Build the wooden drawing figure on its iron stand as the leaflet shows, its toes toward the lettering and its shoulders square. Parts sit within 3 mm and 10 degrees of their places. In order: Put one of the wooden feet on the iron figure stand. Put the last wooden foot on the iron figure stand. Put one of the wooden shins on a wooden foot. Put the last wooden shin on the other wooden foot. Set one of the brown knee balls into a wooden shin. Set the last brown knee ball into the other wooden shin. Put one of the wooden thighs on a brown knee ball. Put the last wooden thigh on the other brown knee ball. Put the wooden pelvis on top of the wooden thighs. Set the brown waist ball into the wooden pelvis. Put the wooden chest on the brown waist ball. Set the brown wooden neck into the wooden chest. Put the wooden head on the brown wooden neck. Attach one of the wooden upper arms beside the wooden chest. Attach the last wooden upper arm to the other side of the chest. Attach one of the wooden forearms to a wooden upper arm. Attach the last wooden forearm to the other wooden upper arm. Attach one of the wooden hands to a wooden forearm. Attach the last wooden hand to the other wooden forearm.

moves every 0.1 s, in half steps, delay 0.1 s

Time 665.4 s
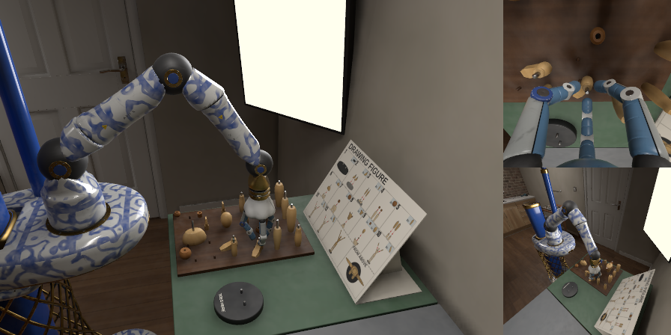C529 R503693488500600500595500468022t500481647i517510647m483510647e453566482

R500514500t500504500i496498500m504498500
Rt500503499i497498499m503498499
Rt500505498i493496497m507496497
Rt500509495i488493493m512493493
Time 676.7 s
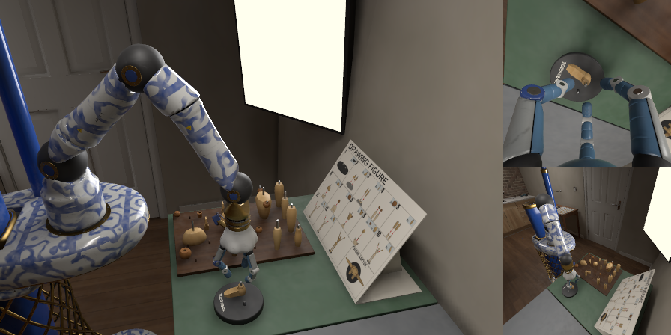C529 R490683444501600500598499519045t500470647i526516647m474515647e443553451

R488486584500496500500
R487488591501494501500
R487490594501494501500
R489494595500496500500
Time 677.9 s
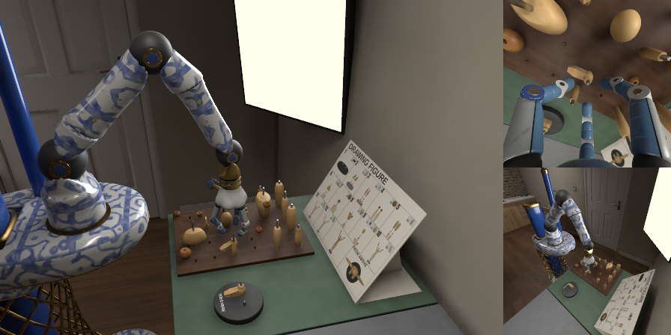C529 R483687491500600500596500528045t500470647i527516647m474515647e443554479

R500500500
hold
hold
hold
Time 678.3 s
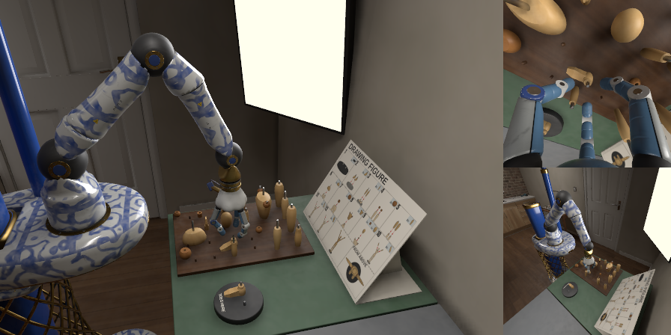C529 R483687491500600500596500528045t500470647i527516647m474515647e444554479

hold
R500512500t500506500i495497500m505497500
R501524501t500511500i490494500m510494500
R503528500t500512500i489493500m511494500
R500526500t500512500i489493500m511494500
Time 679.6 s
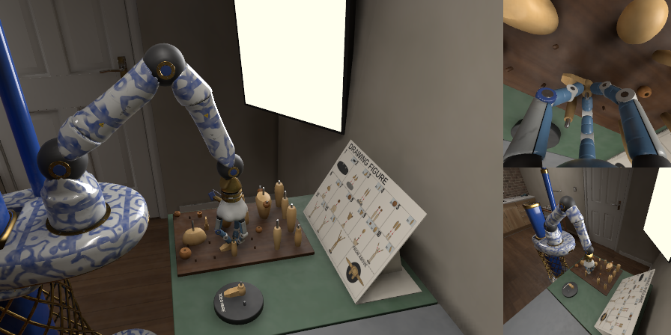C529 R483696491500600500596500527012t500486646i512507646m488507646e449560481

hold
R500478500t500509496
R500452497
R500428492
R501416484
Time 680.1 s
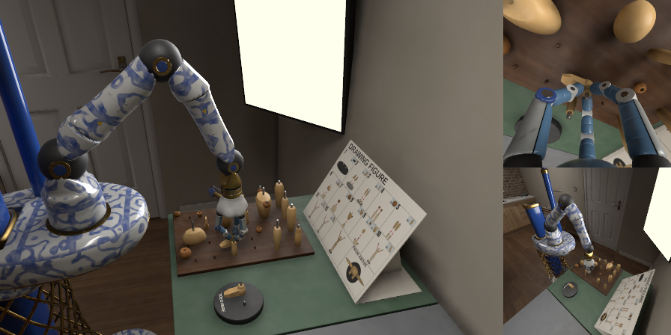C529 R483691491500600500596500527012t500486646i512507646m488507646e446557480

R503422470500502500500
R502438453500506500500
R501464433501508501500
R505486418500510503500
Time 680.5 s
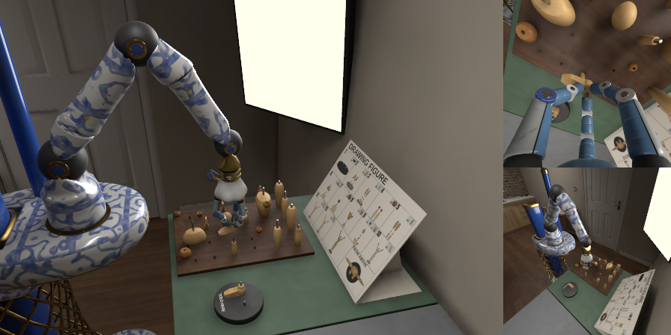C529 R484675484501600500597499525012t500486646i512507646m488507646e436546473

R510498406499510501500
R513502400500510500500
R515504397500512500500
R520506399499512499500
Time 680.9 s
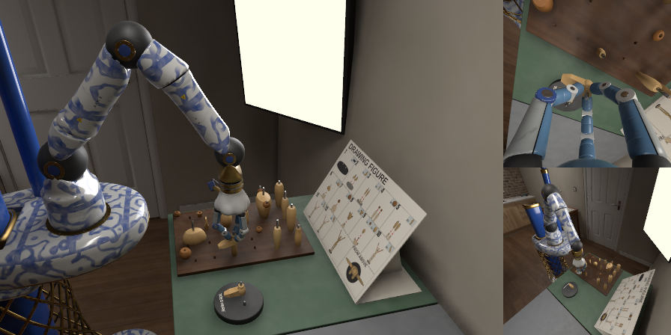C529 R486673464500600501598500517011t500486646i512507646m488507646e436545463

R521510400499510499500
R520516401499510501500
R518524416499510501500
R514532434499508499500
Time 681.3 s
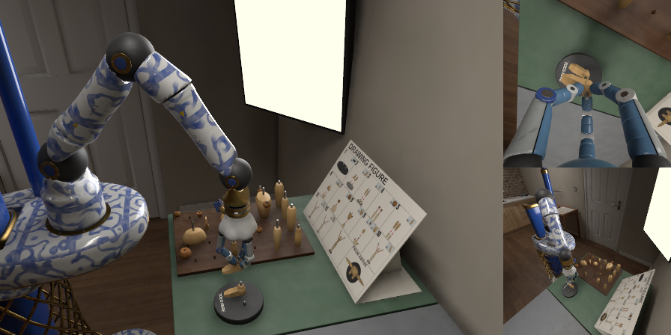C529 R490675441500600500600500509011t500486646i512507646m488507646e440550452

R508538461
R504540484
R501524496
hold
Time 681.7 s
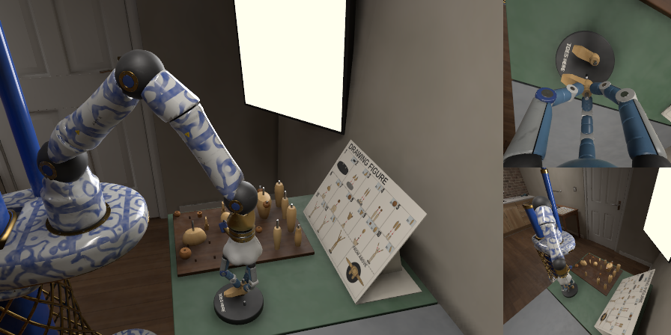C529 R493684432500600500600500505011t500486646i512507646m488507646e445556446

hold
hold
R500500500
hold
hold
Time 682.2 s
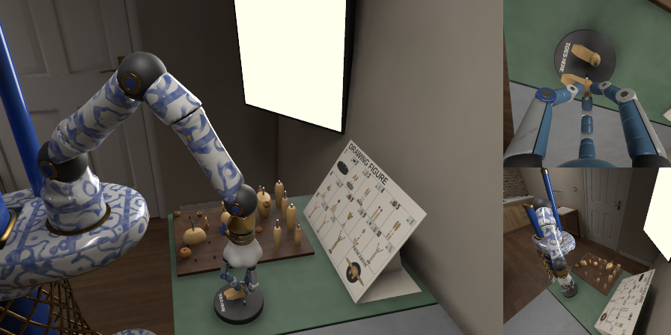C529 R493685432500600500600500505011t500486646i512507646m488507646e445557446

R500502500
R500506500
R500508500
R501510499
R501510499
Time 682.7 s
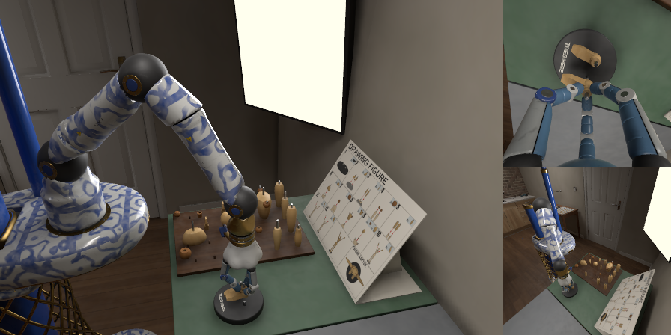C529 R493686432500600500600500505011t500486646i512507646m488507646e446557445

R500510500
R500510500
R500510500
R500510500
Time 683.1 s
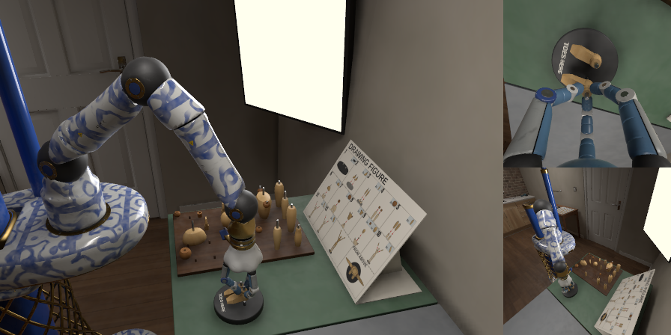C529 R493688431500600500600500505011t500486646i512507646m488507646e447559445

R500510500
R500510500
R500508500
R500506500
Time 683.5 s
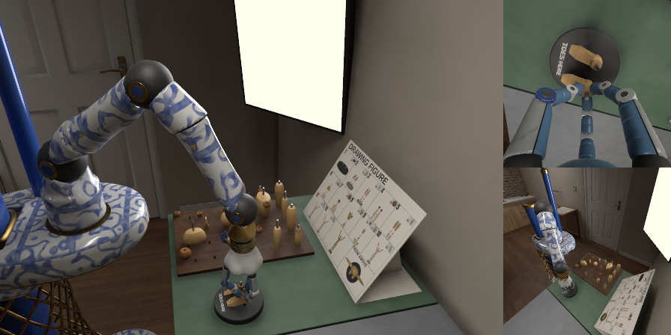C529 R493691431500600500600500505011t500486646i512507646m488507646e448561445

R500506500
R500506500
R500506500
R500506500
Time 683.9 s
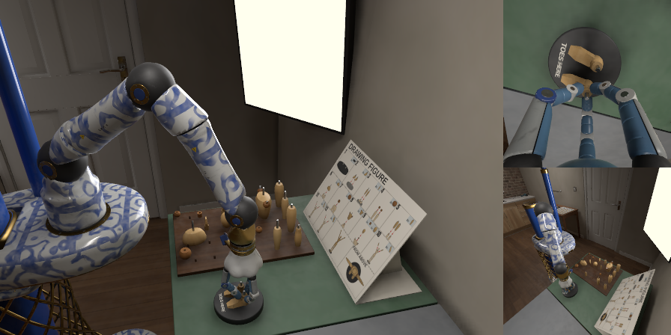C529 R493692431500600500600500505011t500486646i512507646m488507646e449562444

R500508500
R500510500
R500508500
R500504500
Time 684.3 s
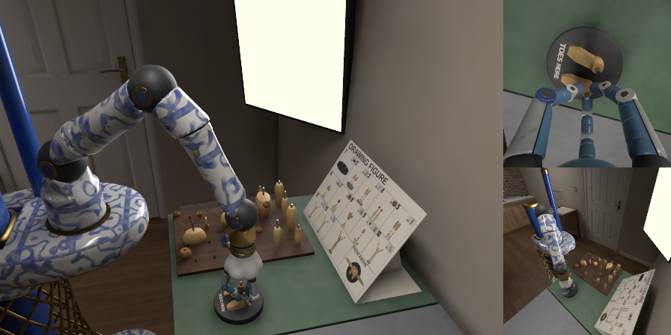C529 R493694431500600500600500505011t500486646i512507646m488507646e450563444

R500500500
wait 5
Rt500508496i488494493m512494493
Rt500504498i494497497m506497497
Rt500499500i500500501m499500500
Ri501500500
Rt500498500i501501500m499501500
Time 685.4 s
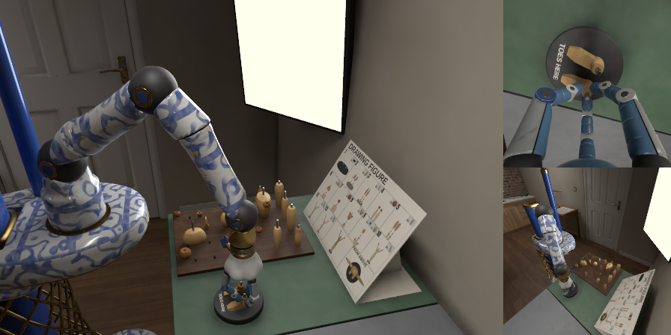C529 R493694431500600500600500505014t500485646i513507647m487507646e450563444

Rt500498500i502501499m498501500
Rt500497500i503502500m497502500
Rt500491500i509505500m491505500
Rt500486500i513508500m487507500
Rt500482500i516509500m484509500
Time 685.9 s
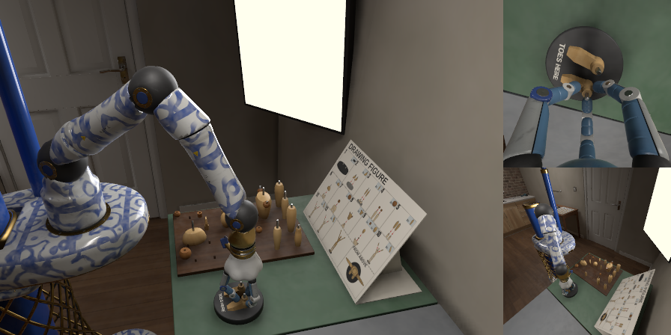C529 R493695431500600500600500505026t500478646i518510646m482511646e450563444

Ri513507500
hold
hold
Ri501501500
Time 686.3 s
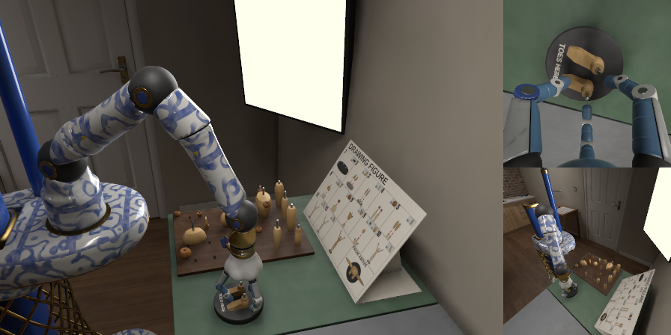C529 R493695431500600500600500505058t500463646i533518646m468518646e450563444

hold
R500488500
R499472501
R503466511
R513466528
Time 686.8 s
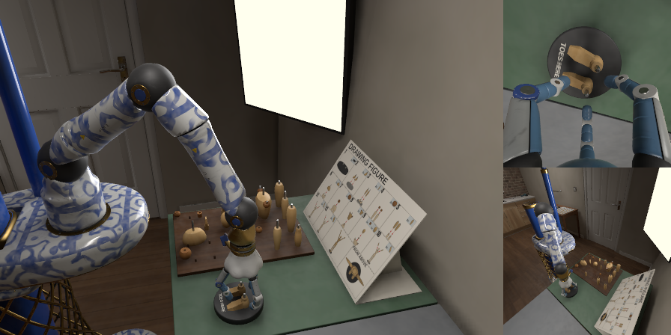C529 R493692431501600500600499505059t500462646i533519646m468518646e449561445

R521464549
R527458565500502500500
R532458575
R535458578500502500500
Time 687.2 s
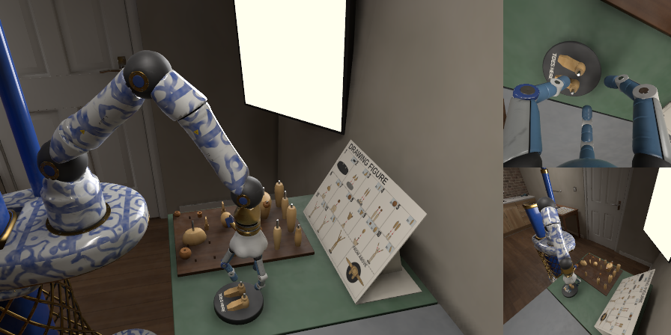C529 R497683442501600500600499505059t500462646i533519646m468518646e447557452

R533460579501502501500
R535460581501502501500
R536462582500502500500
R536464582500502500500
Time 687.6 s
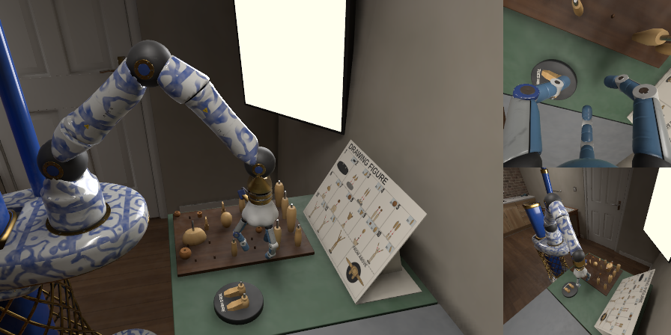C529 R504674460500600500600500503059t500462646i533519646m468518646e446554462

R535468581500502500500
R536474582
R532484575501502499500
R527498560
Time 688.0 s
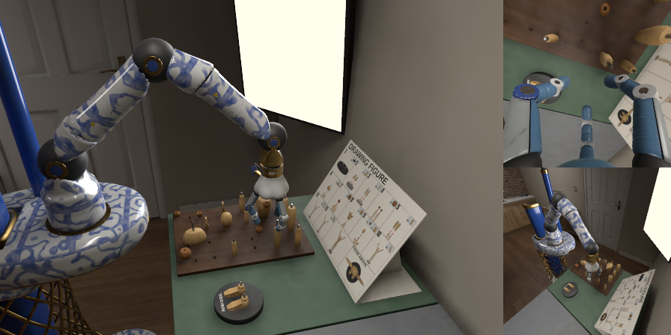C529 R512667478500600500600500502059t500462646i533519646m468518646e447556472

R517512540
R508526518
R503524506
hold
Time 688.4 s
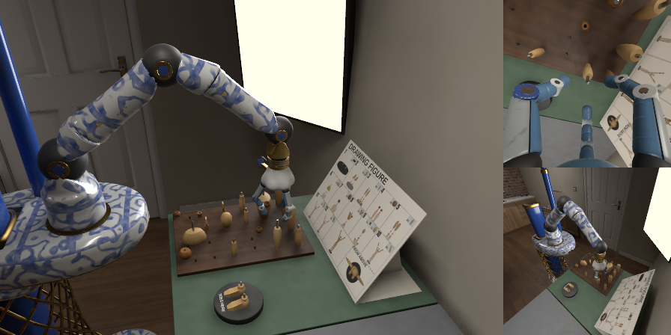C529 R516669488500600500600500501059t500462646i533519646m468518646e450560477

R499502499500500500500
R499500499
hold
hold
hold
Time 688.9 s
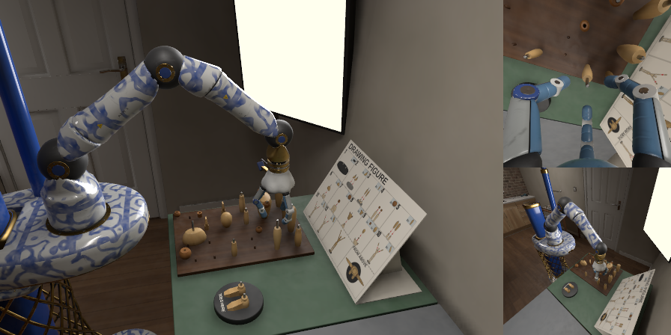C529 R516671488500600500600500501059t500462646i533519646m468518646e450561477

R500512500t500503500i497499500m502499500
R500524500t500504500i496498500m504498500
R501530501t500504500
R500532500t500504500i496498500
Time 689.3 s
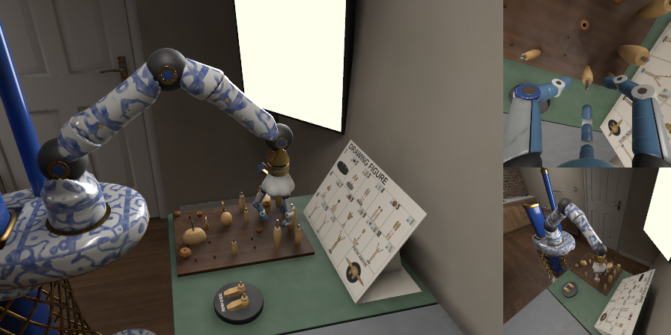C529 R516674488500600500600500501053t500465646i530518646m470517646e451562477

R500536500t500504500i496498500m503498500
R500540500t500504500i496498500m503498500
R500538500t500504500i496498500
R500532500t500504500i496498500m503498500
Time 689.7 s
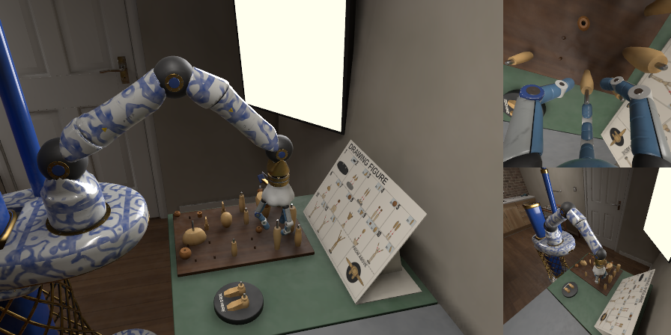C529 R516683488500600500600500501044t500470646i526515646m473515646e454567478

R499526499t500504500i496498500m503498500
R499524499t500504500i497498500
R500514500t500504500i497497500m503498500
Rt500504500i497497500m503498500
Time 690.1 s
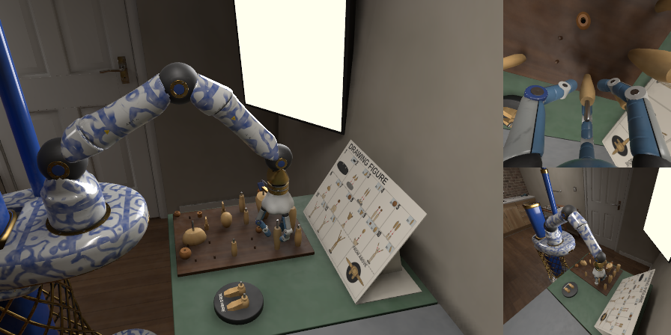C529 R516689488500600500600500501036t500475646i522513646m476513646e456570478

Rt500504500i496498500
Rt500504500i496498500m503499500
Rt500504500i496498500m503499500
Rt500504500i496498500
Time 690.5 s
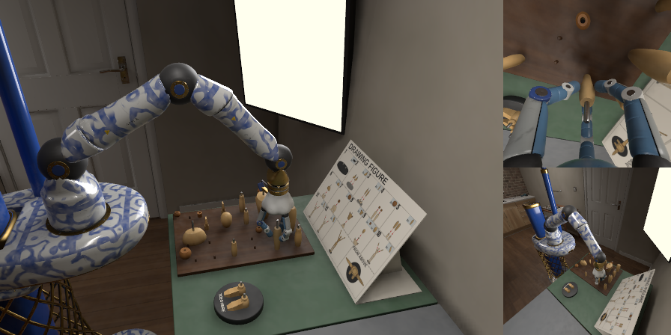C529 R516689488500600500600500501027t500480646i518510646m479512646e457571478

Rt500504500i496498500m503498500
Rt500504500i496498500
Rt500499500i500499500m503498500
Rt500503499i496497498m504498499
R500498500t500507497i490494495m509495496
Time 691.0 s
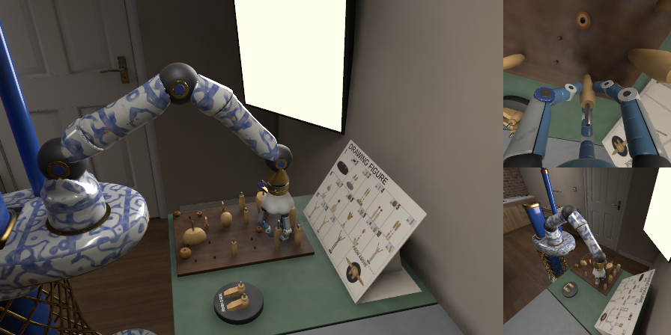C529 R516688488500600500600500501021t500483647i515509647m481511646e457571478

R500484497t500512495i486493492m512493494
R498468493t500510495
R488466475i487493493m512493494
R480468454
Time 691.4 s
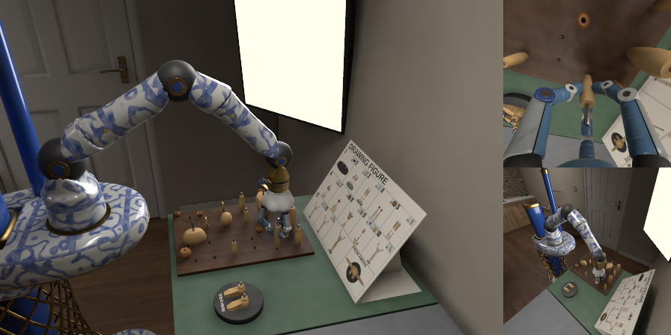C529 R516685487501600500600499501019t500484646i514508646m482510646e455568477

R470468432
R462468417
R459468411
R458468410
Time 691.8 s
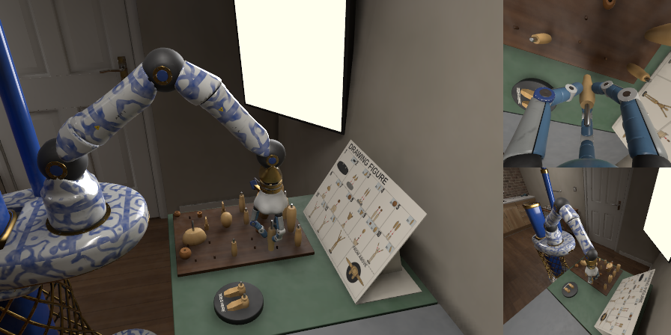C529 R510678473501600500600499501019t500484646i514508646m482510646e450559469

R459470408
R459472408
R461474410
R461476410
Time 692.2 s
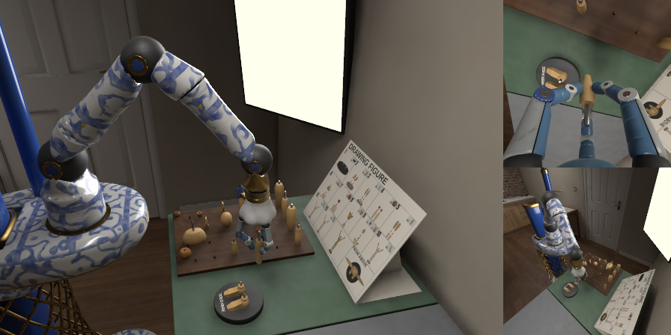C529 R501671452501600500600499501019t500484646i514508646m482510646e442551459

R463482420
R470490435
R483506460
R492516482
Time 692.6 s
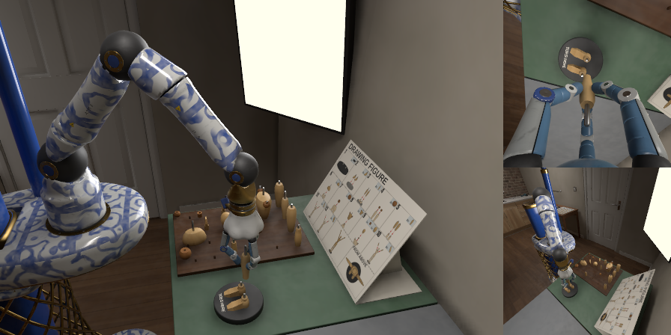C529 R493667434501600500600499501019t500484646i514508646m482510646e437547450

R497512494
R499504499
Ri489492494
hold
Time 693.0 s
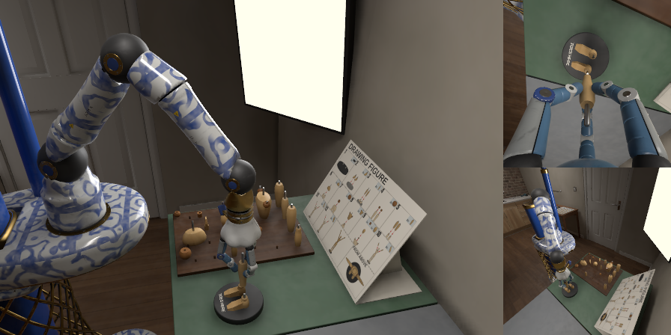C529 R492670432501600500600499501019t500484646i514508646m482510646e437548449

hold
hold
hold
R501502501499500499500
R501506501496500499500
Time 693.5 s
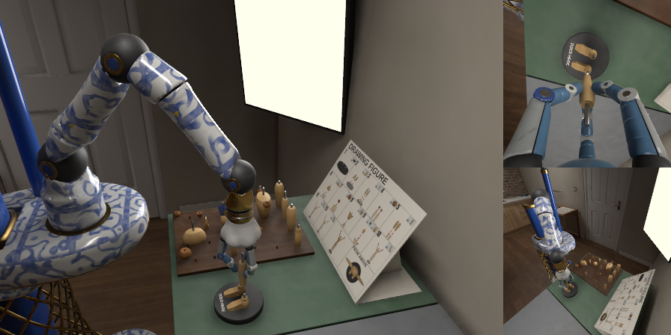C529 R492670432501600500600499501019t500484646i514508646m483510646e437548449

R500508500494500497500
R500510500494500497500
R500510500497500497500
R501510501499500499500
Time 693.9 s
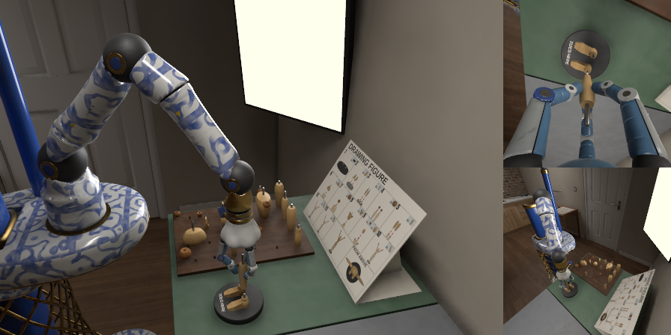C529 R492672432502600496600498501019t500484646i514508646m483510646e438549451

R500510500
R500510500
R500510500
R500510500
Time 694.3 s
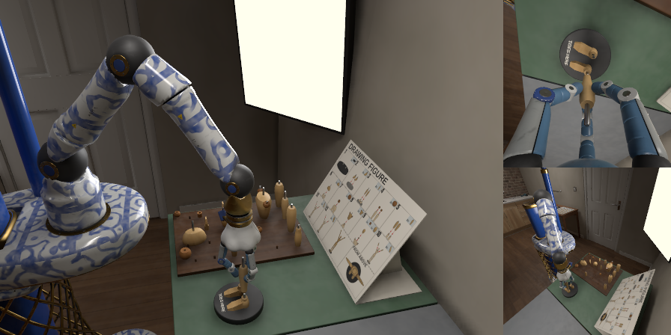C529 R492674432503600496600497501019t500484646i514508646m483510646e440550451

R500508500
R500508500
R500506500
R500506500
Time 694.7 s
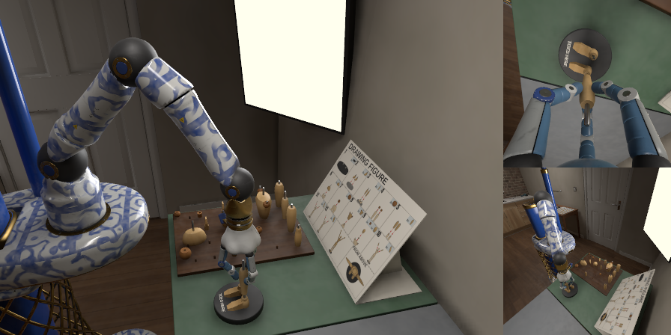C529 R492676432503600496600497501019t500484646i514508646m483510646e441551450

R500506500
R500506500
R500506500
R500508500
